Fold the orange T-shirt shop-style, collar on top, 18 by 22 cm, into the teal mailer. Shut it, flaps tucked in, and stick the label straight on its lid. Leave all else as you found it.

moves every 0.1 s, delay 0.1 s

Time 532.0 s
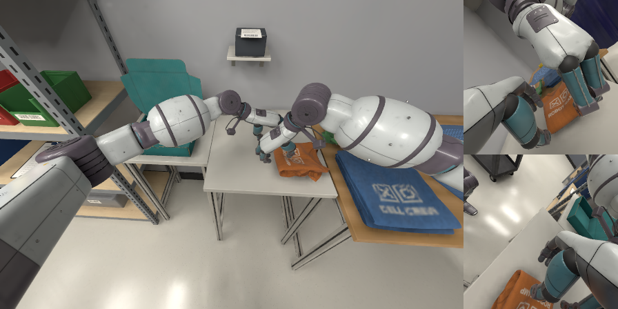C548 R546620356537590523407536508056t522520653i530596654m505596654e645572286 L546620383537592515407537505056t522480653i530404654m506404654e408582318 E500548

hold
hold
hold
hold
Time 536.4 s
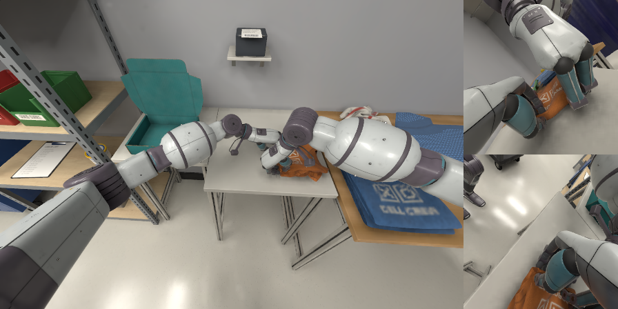C548 R552638354548585520412547510007t522547652i530572653m506576654e643577285 L553638381548586514412548507004t523451650i530427653m506425653e414599310 E500548

R501500500t502516494i499489496m500495498 Lt500497499i500503499
Rm500495498 L501501501t500496499i500504499m500502500
Rt502518493i499488496m500494498
Rt502519492i500486495m501493498
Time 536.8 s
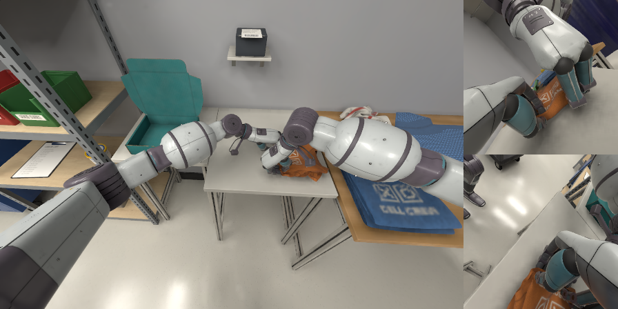C548 R553638355548585520412547510004t522548651i529572653m506574653e644577285 L553638381548586514412548507003t523450651i530428653m506426654e414599311 E500548

Rt503520492 Lt500495499i499504499m500502499
R500501500t503522491i500485494m501493497 Lt500492498i499506498m500503499
L500502500t500490496i500508497m500504498
Lt501487495i500511496m500505498
Lt501484494i500513496m500506498
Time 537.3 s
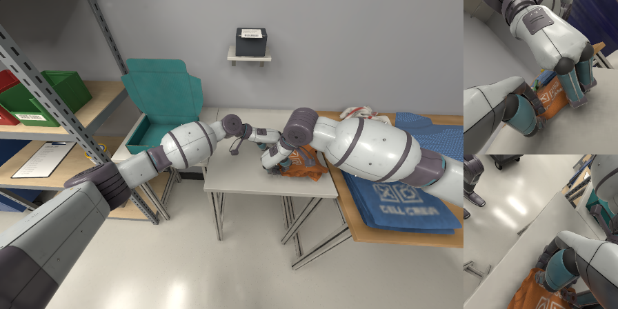C548 R553639355548585520412547510003t522548651i530571653m506573653e643577285 L553639381548586514412548507001t523449651i530428653m506427653e415599311 E500548

Lt502482493i499514495
Lt502481492i499515494m501506497
Lt502480492i500516494m501507497
L501501501i500516494
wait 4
R500499501 L499500501
R500498501 L499498501
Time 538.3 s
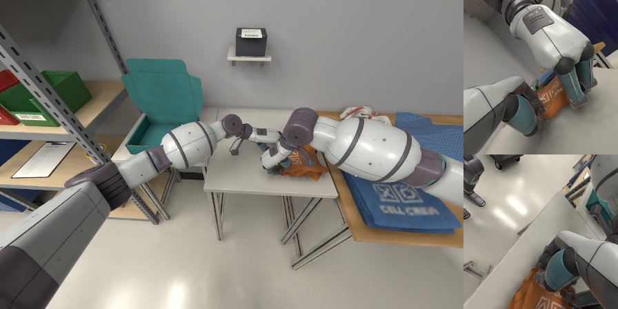C548 R553639355548585520412547510003t522548651i530571653m506573653e643577285 L553638381548586514412548507000t523449651i530428654m506428653e415600311 E500548

R498495501 L498495502
R497494502 L497493502t501483493i500515495m500506498
R496493502 L496491502t500489496i500511497m500504499
R496493502 L496491502t500494498i500507498m500502500
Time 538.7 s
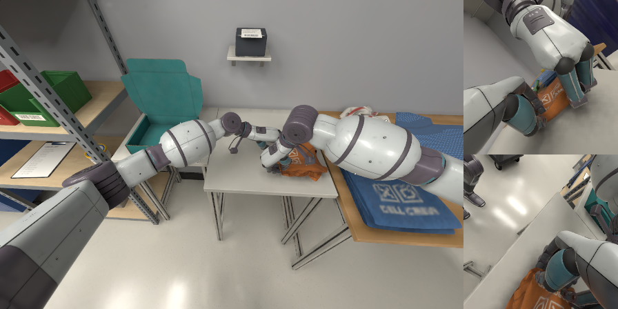C548 R552637355548585520412547510003t522548651i530571653m506573653e643577285 L552636381548587514412548507000t523449651i530428654m506429653e414599311 E500548

R495493503 L495492502e495494502
R495495503 L495494503i499507498e495495502
R494497503 L494496503m500503499e496497501
R493498504 L493498504e497499499
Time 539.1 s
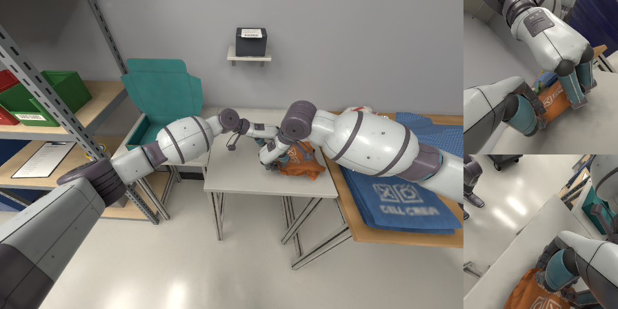C548 R550634356548585520412547510003t522548651i530571653m506573653e642576287 L550633382548586514412548507001t523450652i530429654m506429654e412596311 E500548

R491498505501501500500 L491498505t500492498e497499499
R490499506 L490499506501501500500e496499499
R488499506 L489499506
R487499508501500501500 L488499507501501501500t500491497i500508497m500503499
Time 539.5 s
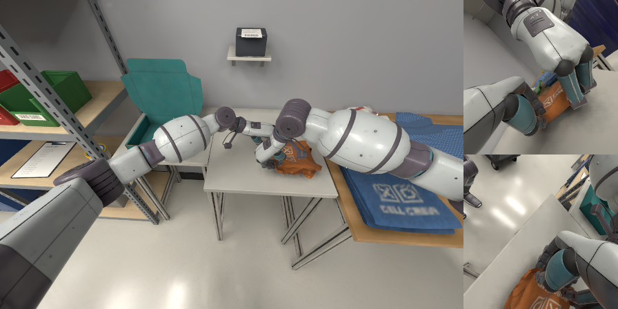C548 R546633358548585520412547511003t522548651i530571653m506573653e639577290 L546633384548586514412548508001t523450652i529429654m506429654e411596311 E500548

R486499508 L486499508
R485499509502501501500 L485499509501501501500
R483499509502501501500e488501511 L484500509501501501500
R483500509502501501500e488501511 L484500510501501501500
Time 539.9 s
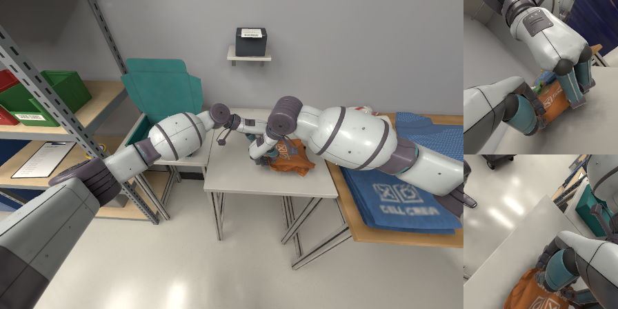C548 R540633362547586521412546513003t522548651i530571653m506573653e634579294 L540632388547587515412546510001t523450652i530429654m506430654e409595311 E500548

R482500510e487502511 L484499510501501501500
R482500510501500502500e486504510 L483499510502501502500
R481499510502501502500e486503510 L482499510
R482499509 L482500510501501502500
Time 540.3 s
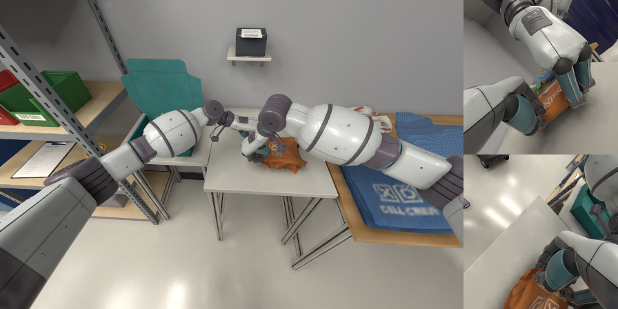C549 R533633366546586522411544514003t522548651i530571653m506573653e629579299 L533632392546587516411545512001t523450652i530429654m506430654e407594311 E500548

R481499509502500501500 L483500510501501501500
R482499510502500502500 L483499510502500501500
R482499510 L483500509501500502500
R483498509502500502500 L484499509501500502500
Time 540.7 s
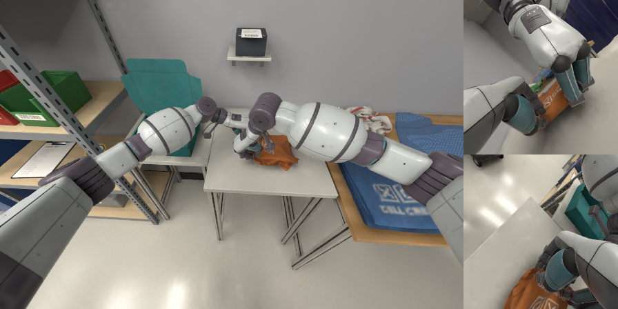C549 R525633370545586523411542516003t522548651i530571653m506573653e623581303 L526632396545588518411543513001t523450652i530429654m506430654e405593310 E500548

R483498509 L484498510501500502500e494493502
R484499509502500502500 L483499509501500502500e493493501
R482499510 L482498510502500502500e494494501
R482498510502499502500 L482498510e495495500
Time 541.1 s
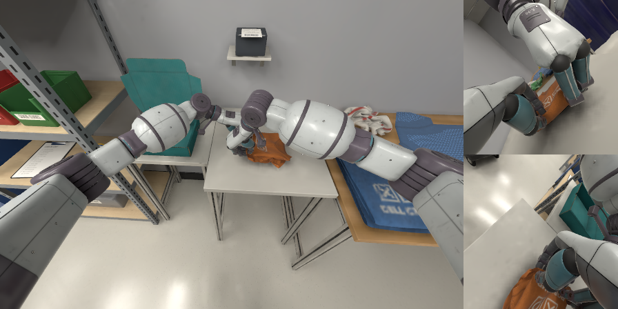C549 R518632374543587525410539517003t522549651i530571653m506573653e617582306 L519631400543589519410540514001t523450652i530429654m506430654e403591311 E500548

R481499510 L482499510501500502500
R481498510502499502500 L481498511501499502500
R481499511502499502500 L481498511502499502500
R481499510502499503500 L481499510502499502500
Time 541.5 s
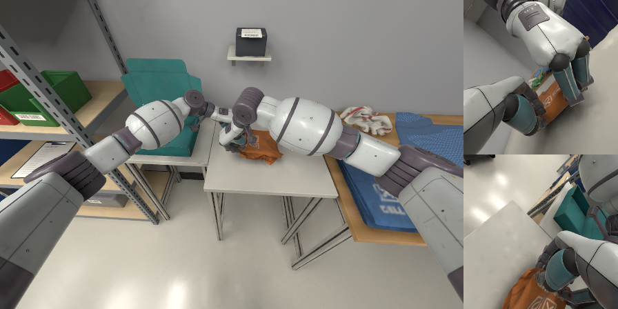C549 R510631378540587527409537517003t522549651i530571653m506573653e611583310 L511631404540589521409538514001t523450652i530429654m506430654e401589311 E500548

R482498510 L481498510502499503500
R482498509502499502500 L481498510
R482497509502499502500 L481497510501499503500e494491502
R481498509502499503500 L482498509501499503500e494491501
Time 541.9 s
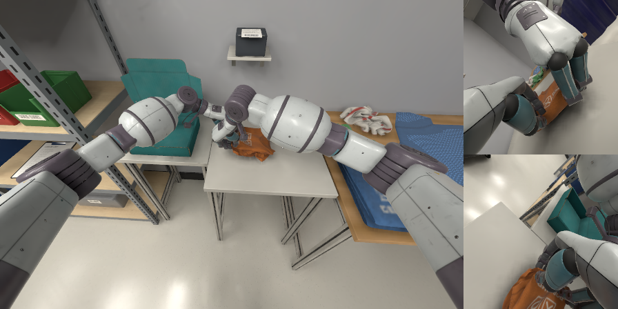C548 R502631383537588530407534517003t522549651i530571653m506573653e605584313 L503630409538590523407535514001t523450652i530429654m506430654e398587310 E500548

R482497509502499503500 L482497509502499503500e494492501
R483498507 L482498507e495495500
R484498505501499502500 L483498506501500502500e494495500
R484497505501499502500 L484497505501499502500e494494500
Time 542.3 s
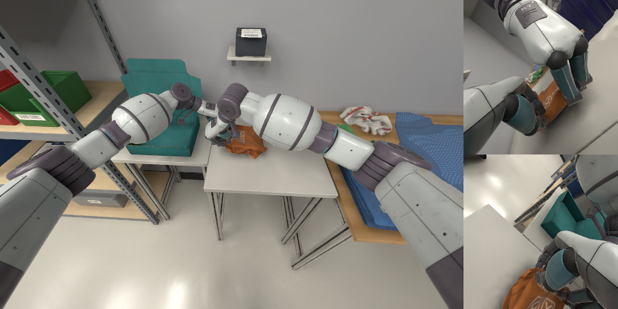C548 R495630386534589531406531516003t522549651i530571653m506573653e599584315 L496629412534591525406532514001t523450652i530429654m506430654e396584311 E500548

R485496505501499503500 L485497504501499503500
R484495504501499503500 L485495504
R484496503501499503500 L484495503500500502500
R483495503501499502500 L483495503500499503500
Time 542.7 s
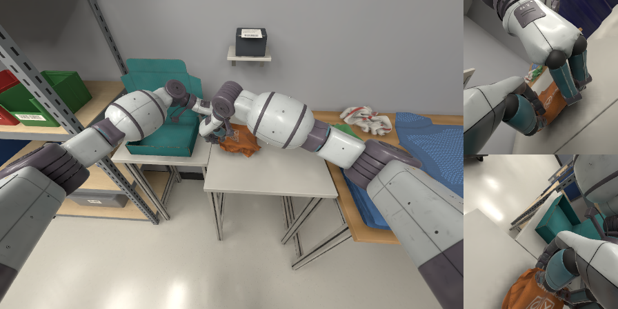C548 R488629388531589533405527515003t522549651i530571653m506573653e595584317 L489628414531591527405528514001t523450652i530429654m506430654e393582310 E500548

R483493503501499502500e491496505 L483493504501499503500
R484493503501499503500 L484494503501499503500
R484493502501498503500 L484494502
R485494502501498503500 L485494502500499503500
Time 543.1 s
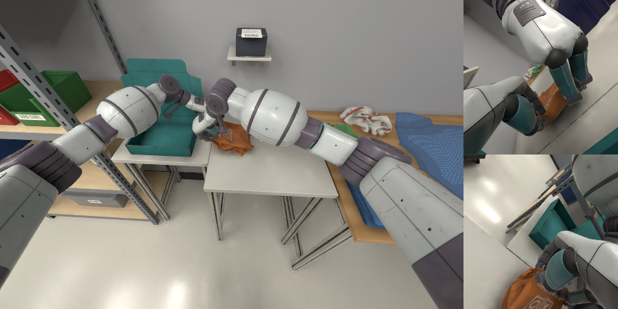C548 R481626389527590534404523514003t522549651i530571653m506573653e591584319 L483625415527592528404524513001t523450652i530429654m506430654e390580310 E500548

R486494502 L486494502
R488495502501500502500 L488493502501499502500
R489495501501499502500 L489495502501500502500e494492500
R491496501500499502500 L491496502500500502500
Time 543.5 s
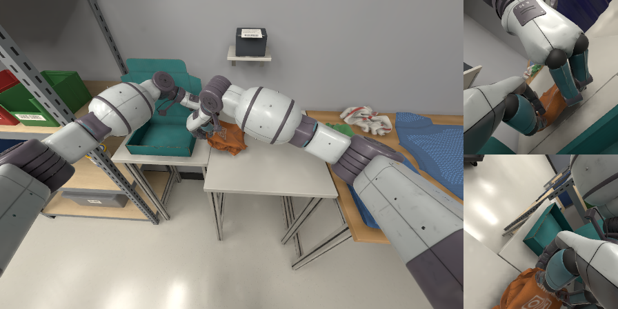C549 R476624390524590535403521513003t522549651i530571653m506573653e587584320 L477623416524593529403522512001t523451652i530429654m506430654e388578309 E500548

R494496501 L494497501
R496498501500500501500 L496499500
hold
L499499500
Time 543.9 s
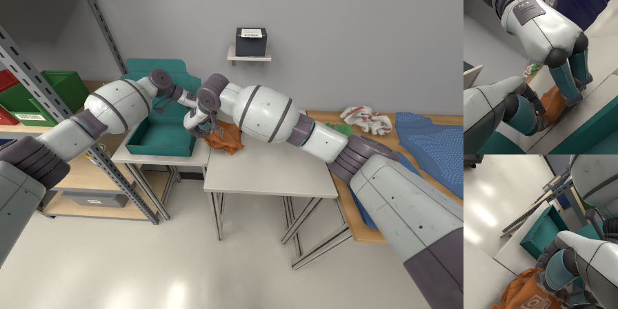C549 R473622391522591536403519513003t522549651i530571653m506573653e585583321 L474622416523593529403520512000t523451652i530429654m506430654e386575309 E500548

hold
hold
hold
R498499500 L499500501
R497498500 L497498501501499501500
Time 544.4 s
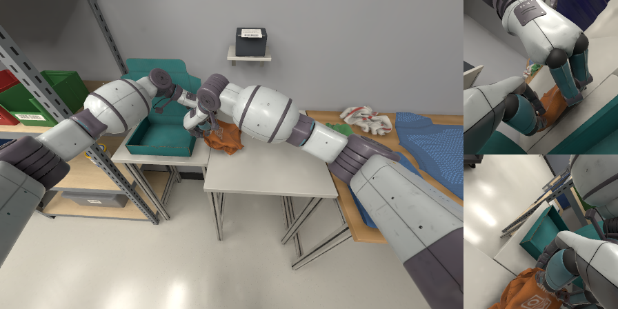C548 R473623391522591536403519513003t522549651i530571653m506573653e585583321 L474622416523593529403520512000t523451652i530429654m506430654e386575309 E500548

R494496500 L494496501
R492494501500500501500 L491494500
R488493501501499502500 L489493501500500501500
R487492502 L487492502500500502500
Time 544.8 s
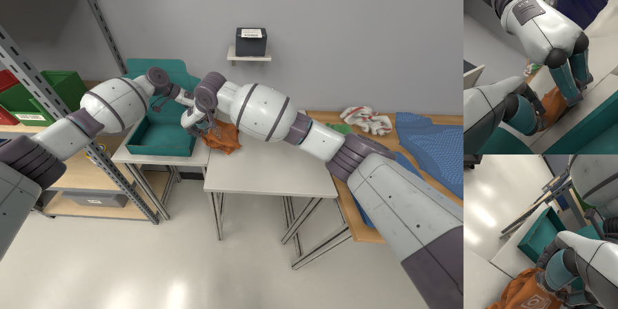C548 R470621391521591536402518513003t522549651i530571653m506573653e583583321 L471620417522593530402519511000t523451652i530429654m506430654e385575308 E500548

R485491502501499502500 L485491502
R484490502 L484491502501499502500
R483490501501499502500 L482491502501499502500
R482490501501499502500 L482490502501499503500
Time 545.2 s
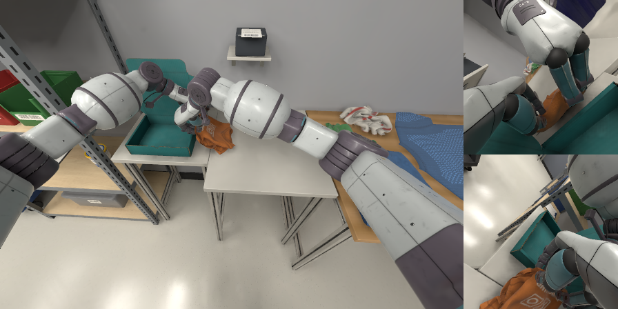C549 R464617392519591537402516511003t522549651i530571653m506573653e579582323 L465616418519593531402516510000t523451652i530429654m506430654e382572307 E500548

R482491501501499503500 L482491502e492489498
R482492501 L483491502500499502500
R484493502500499502500 L483493501500499502500
R484495501500499502500 L485496500500500503500
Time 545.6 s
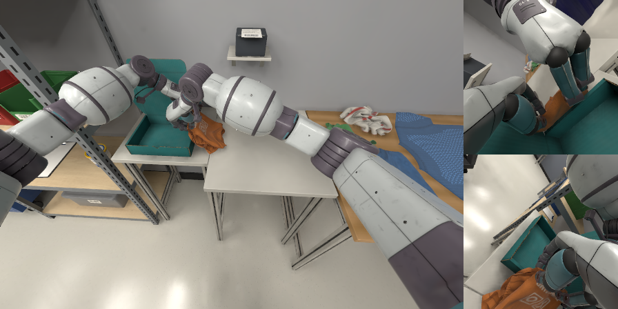C548 R456614392516591538401513510003t522549651i530571653m506573653e573581324 L457613419516594531401513509000t523451652i530429654m506430654e379568306 E500548

R484496501501499503500e491497503 L484496501500500503500
R484497500501499503500 L484496501500499502500i500507498
R483497500501499503500 L482497501500499502500
R481497500500499503500 L481497500500499503500
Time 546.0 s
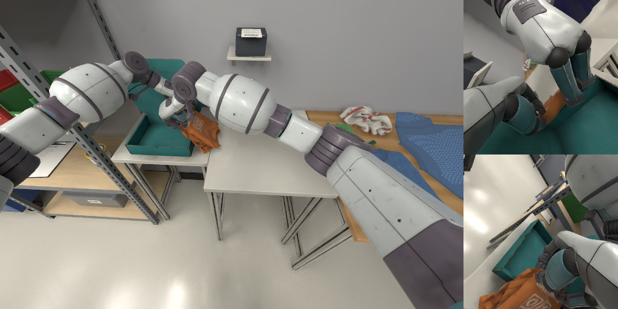C549 R449612393512592538401509509003t522549651i530572653m506573653e569580325 L451611419512594532401510508000t523450652i530429654m506430654e377567305 E500548

R480497501500498503500 L480497501500499504500
R480497501500498503500 L480498500500499504500
R480497501501499503500 L480498500500498503500
R480498500501499504500 L480498500500498503500e492492495
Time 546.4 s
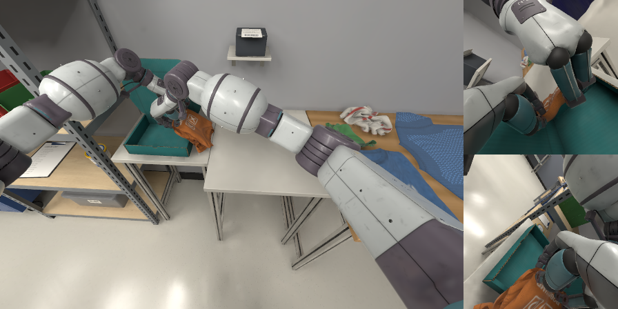C548 R441611393507592538400505507003t522549651i530572653m506573653e563580326 L442610419507595532400505507000t523450652i530429654m506430654e375565304 E500548

R479498500501498504500 L480497500500499504500
R481498500500498503500 L480497501501499504500
R481498500500498503500 L481498501500499503500
R482498500501499503500m500493497 L482499500500499503500
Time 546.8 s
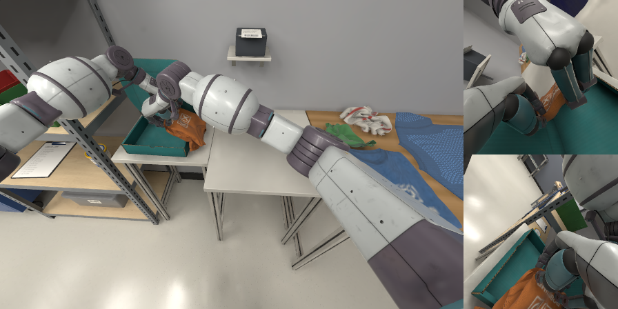C548 R433610393502592539400500505003t522549651i530572653m506573653e557581326 L434609419502595533400500505000t523450652i530430654m506430654e372562302 E500548

R484499500501499503500 L484498500500499503500
R486499500500499503500 L486498500500499503500
R488499500500499503500i499484494 L488499500500499502500
R490499501 L490500501500499502500
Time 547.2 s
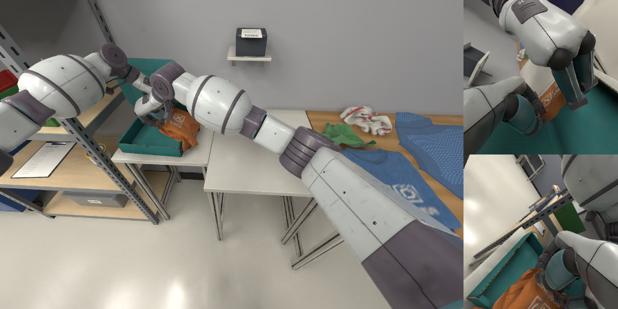C548 R426610394498592539400496504002t522549651i530572654m506573653e552581326 L427609419498595532400497504000t522450652i530430654m506430654e370561301 E500548

R493499500 L493500501
R495499500501500501500 L495499500500500501500
hold
hold
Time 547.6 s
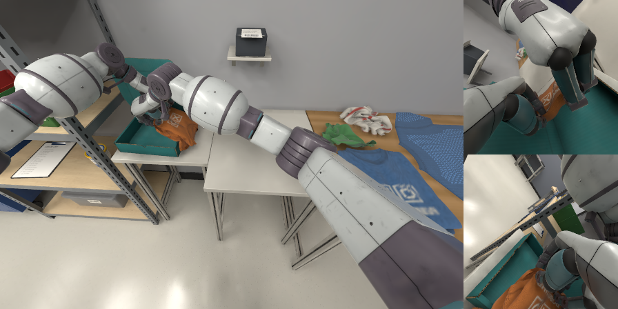C549 R423609394497592540400495503002t522549651i530572654m506573653e550582325 L424609419497595532400495503000t522450652i530430654m506430654e369561301 E500548

hold
hold
hold
hold
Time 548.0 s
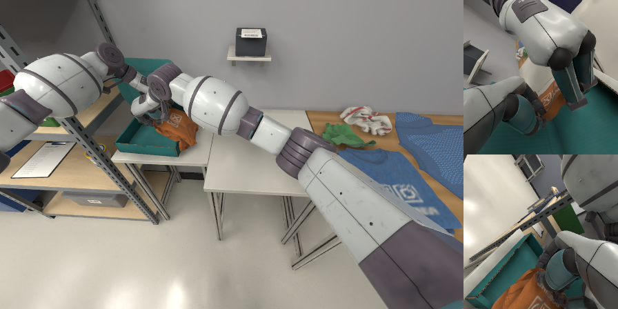C548 R423609394496592540400495503002t522549651i530572654m506573653e550582325 L424609419496595532400495503000t522450652i530430654m506430654e369560301 E500548

hold
hold
hold
hold
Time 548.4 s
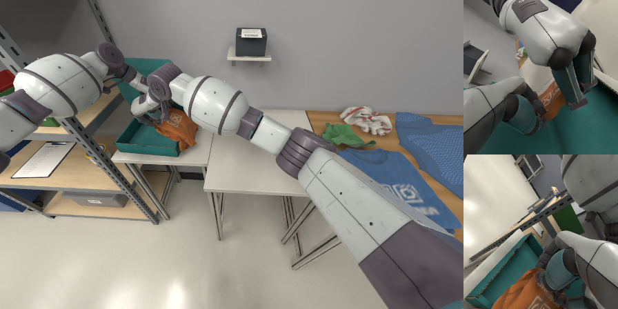C548 R423609394496592540400495503002t522549651i530572654m506573653e550582325 L424609419496595532400495503000t522450652i530430654m506430654e369560301 E500548

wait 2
R502499500499500500500 L502500500
R505499500 L505499500
R509498499 L510498499500501499500
R512497498500501499500 L513497499e501497502
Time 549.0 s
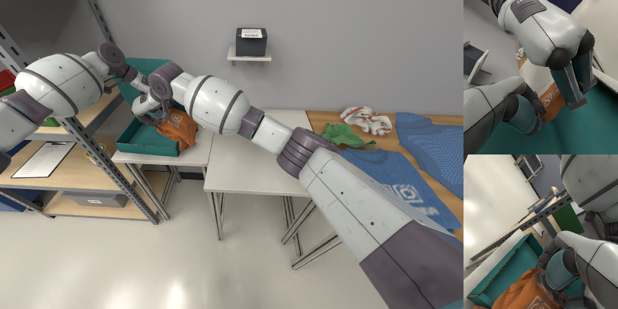C548 R425609394497592539400495503002t522549651i530572654m506573653e550582325 L426608419497595532400495503000t522450652i530430654m506430654e370561301 E500548

R515496498 L516496498500501499500
R516496498500501499500 L517495498500501499500
R516495498500501499500e515496501 L517495498500502499500
R514494498500501499500 L516495499
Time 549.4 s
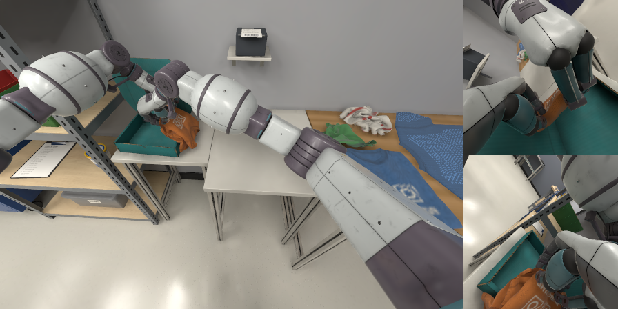C548 R430607393498592539400496505002t522549651i530572654m506573653e556582325 L432607419499595532400497505000t522450652i530430654m506430654e370560302 E500548

R513494499500501499500 L513494499500501499500
R510495499499501500500 L511494499500501499500
R507493500499501500500 L507492499
R504491500500501500500 L506491500500501500500
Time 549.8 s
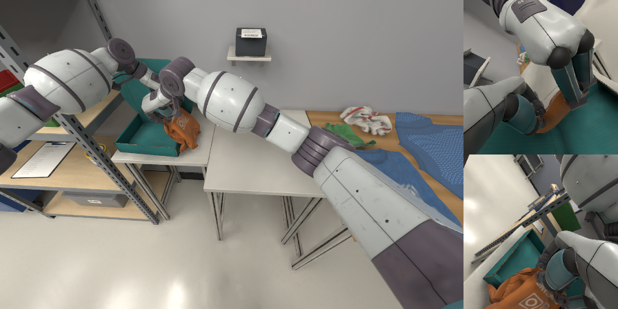C548 R435605392499592539400496506002t521549651i530572654m506573653e560581326 L437604418500595532400498507000t522450652i530430654m506430654e372560303 E500548

R503488499500501500500 L504489500500501500500
R503486499500501500500 L504487500500501500500
R503484500500501500500 L504484499500501500500
R503483499500501500500 L505483499
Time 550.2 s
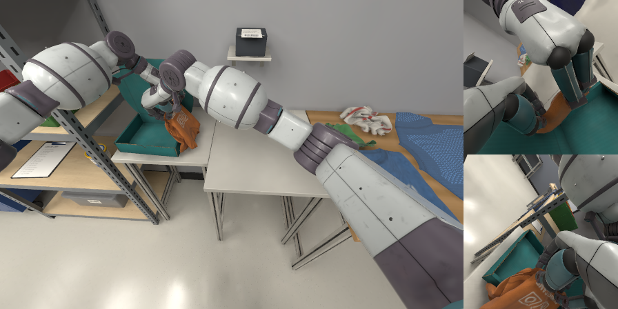C548 R437600392500592539400496508002t521549651i530572654m506573653e562579326 L439599418500595533400498508000t523450652i530430654m506430654e372558304 E500548

R503482499500501500500 L504482500500501501500
R502482499 L503482500e501489504
R502483500500501501500m500492497 L503483500500501500500e500489502
R502484500 L502484500500501500500
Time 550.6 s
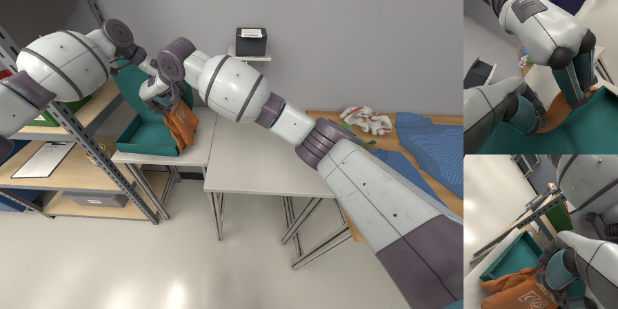C548 R438593392500592539400496509002t521549651i530572654m506573653e562576327 L441592418500595533400497509000t523450652i530430654m506430653e373555305 E500548

R501485500 L502486500
R501488499t503522492 L502489500
R500492500500501500500 L502492500
R500494500 L501494500
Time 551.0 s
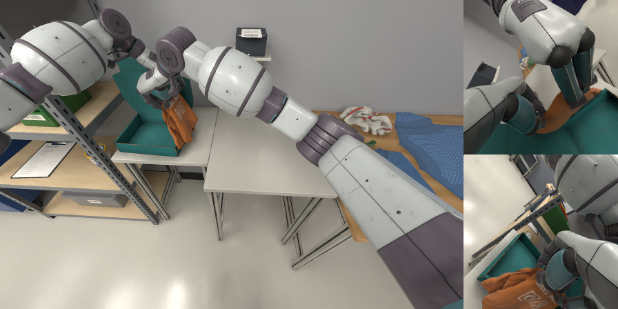C548 R439587392500592539401495510002t521549651i530572654m506573654e562573328 L442587418500595533401497510000t523450652i530430654m506431653e373552306 E500548

R499497500t503522491i500483494m501492497 L499497500
R497499500 L496499500
R494501501i499482493m500491496 L493501501
R491501501t503523491 L492501501
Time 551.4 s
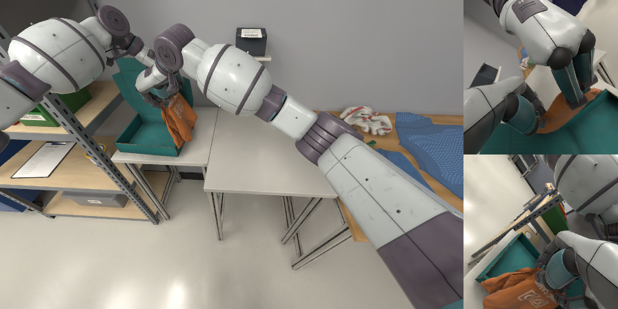C548 R438586392500592539401495510002t522550652i531571654m506573654e562572329 L441586418500595533401497510000t523450652i530430654m506431653e373551306 E500548

R491501501m500491496 L491501501
R491501501 L491501501
R493500501i500482493 L493501501
R495500500m501491496 L495500500
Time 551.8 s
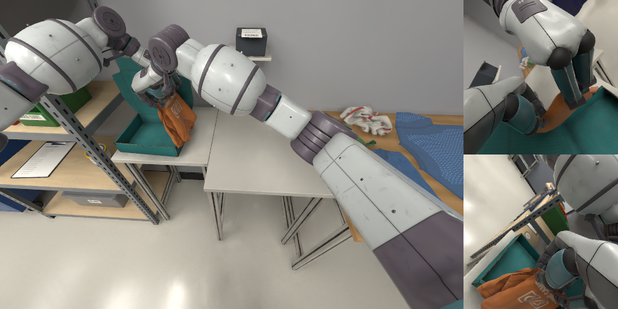C548 R434587392500592539401496510002t521550652i529572654m505572654e558572329 L437586418500595533401497510000t523450652i530430654m506431653e373552305 E500548

R498500500
hold
hold
hold
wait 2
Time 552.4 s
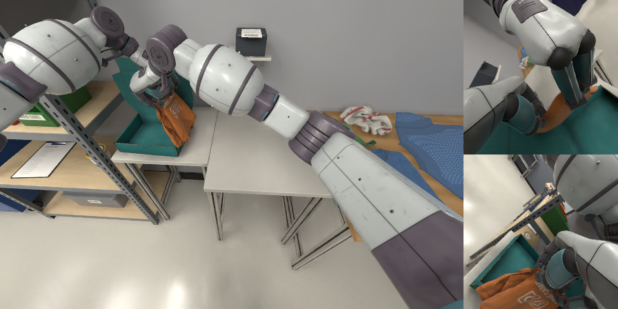C548 R433587392500592539401496510002t522550652i530572654m506572654e557572329 L436586418500595533401497510000t523450652i530430654m506431653e372552305 E500548

R500498500 L500499500
R500497500 L500497501
R500495500 L500495501
R501494500 L501494500
R501492500 L501493500
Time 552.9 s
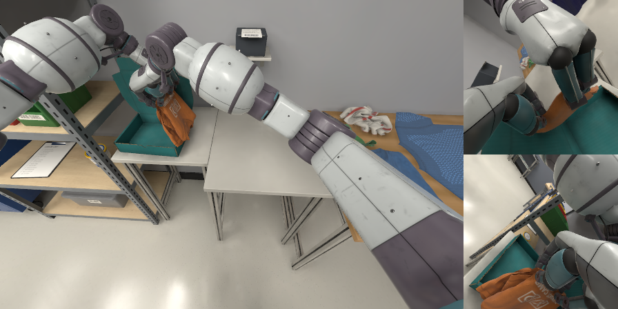C549 R433586393500592539401496510002t522550652i530572654m506572654e557571329 L436585418500595533401497510000t523450652i530430654m506431653e372551305 E500548

R501492500e502493502 L501491501
R500492501 L500491501
R501492501 L501492501
R501492501 L501493501
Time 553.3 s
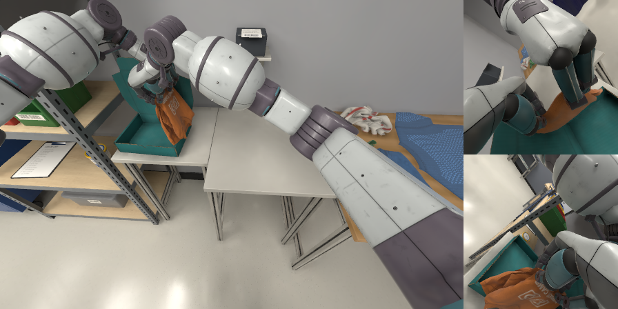C548 R434582393500592539401496510002t522550652i530572654m506572654e557569330 L437581419500595533401497510000t523450652i530430654m506431653e373550306 E500548

R501492501 L501493501
R500494501 L500494500
R499496500 L500496500
L499498501
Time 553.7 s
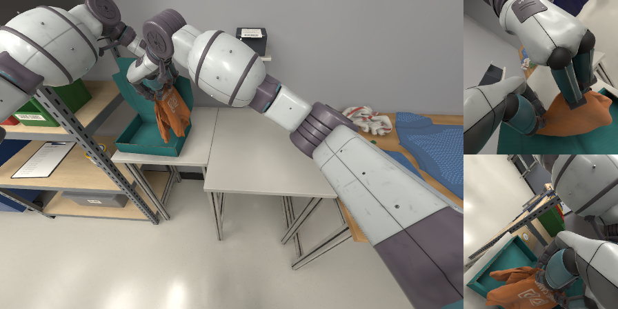C548 R434580393500592539401496510002t522550652i530572654m506572654e557567330 L437579419500595533401497510000t523450652i530430654m506431653e373549307 E500548

R498500500 L498500501
R497500501 L497500501e499496500
R495500501 L496500501
R495499501 L495499501
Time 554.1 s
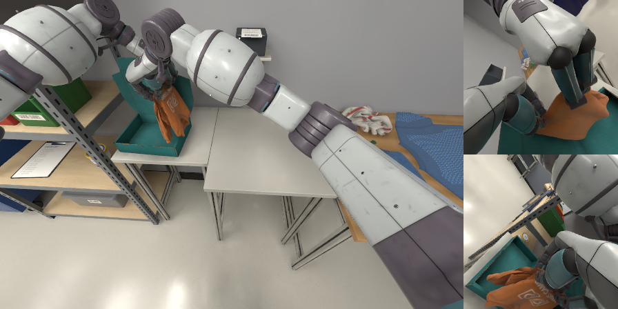C549 R433579393500592539401496510002t522549652i530571654m506572654e556567330 L436579419500595533401496510000t523450652i530430654m506431653e373548307 E500548

R495500500 L495501500
R496500501 L496500500
L497500500
R499500500
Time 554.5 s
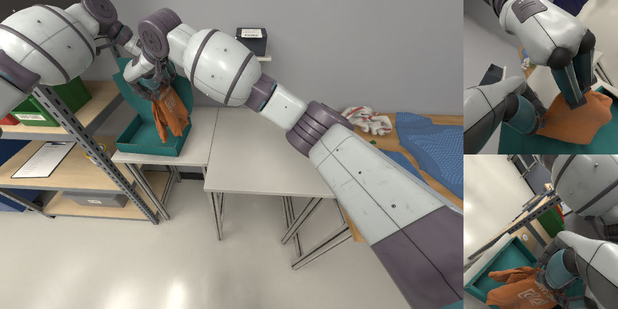C548 R431579394500592539401496510002t522549652i530572654m506572654e554567330 L434579419500595533401497510000t523450652i530430654m506431653e373548306 E500548

hold
hold
hold
hold
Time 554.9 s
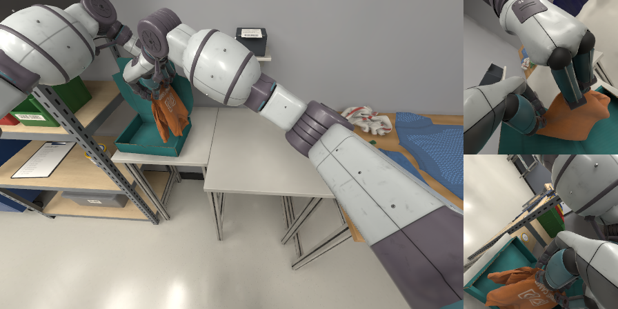C548 R431579394500592539401496510002t522549652i530572654m506572654e554567330 L434579419500595533401497510000t523450652i530430654m506431653e373548306 E500548

hold
hold
hold
hold
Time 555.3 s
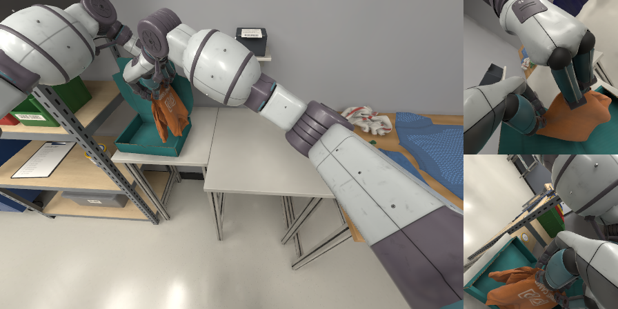C548 R431579394500592539401496510002t522549652i530572654m506572654e554567330 L434579419500595533401497510000t523450652i530430654m506431653e373548306 E500548

hold
hold
hold
hold
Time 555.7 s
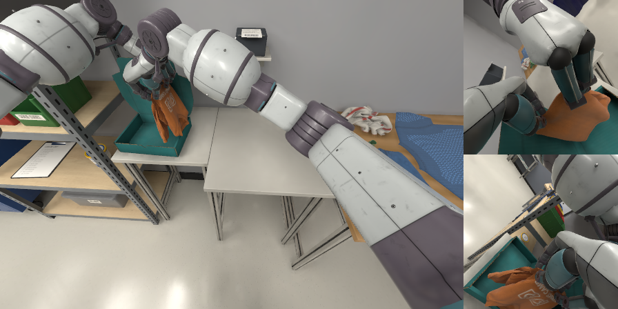C548 R431579394500592539401496510002t522549652i530572654m506572654e554567330 L434579419500595533401497510000t523450652i530430654m506431653e373548306 E500548

hold
hold
hold
hold
